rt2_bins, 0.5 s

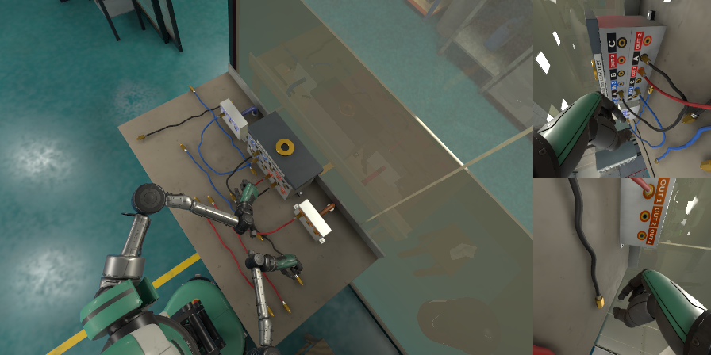R 544 -35 63, 11 -80 -58, 99 13 0, 6, tips 15 32 125, 15 62 125, 7 44 74, -10 41 66, -21 39 60. L 540 379 171, -7 80 -59, -100 -9 0, 6, tips 15 -31 124, 15 -62 125, 7 -44 74, -10 -40 66, -21 -39 59. Base. Camera 305 43 1354, 28 24 -93, 81 -58 9

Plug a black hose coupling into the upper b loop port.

0 130 128 110 129 128 124 239 128 128 128 128 128 128 128 128 128 128 128 128 128 128 128 128 128 128 128 128 128 236 128 128 128 128 128 128 128 128 128 128 128 128 128 128 128 128 128 128
